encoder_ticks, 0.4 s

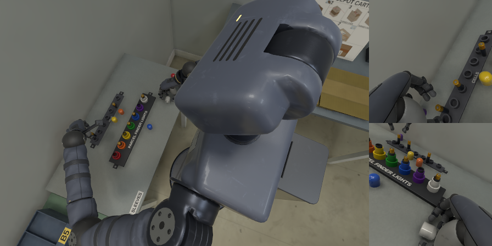R joints -15 48 -19 113 45 -39 17, 377 -224 880, -8 31 -95, 96 27 0, 23, tips 15 20 124, 15 74 125, 7 44 74, -10 40 66, -22 39 59. L joints 47 31 -65 83 40 -51 26, 608 117 937, 0 0 -100, -90 43 0, 35, tips 15 -21 124, 24 -72 125, 7 -72 126, -10 -40 66, -21 -39 60. Torso joints 855. Base. Camera 96 153 1777, 14 -31 -94, -90 -44 0
1878,2598,1828,3337,2565,1607,2239,23,15,20,124,15,74,125,7,44,74,-10,40,66,-22,39,59,2588,2406,1310,2996,2500,1462,2340,35,15,-21,124,24,-72,125,7,-72,126,-10,-40,66,-21,-39,60,855,0,0,2048

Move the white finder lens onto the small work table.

1916,2662,1775,3222,3024,1716,1973,23,15,20,124,15,74,125,7,44,74,-10,40,66,-22,39,59,2588,2407,1310,2997,2500,1462,2341,35,15,-21,124,24,-72,125,7,-72,126,-10,-40,65,-21,-39,60,855,0,0,2048
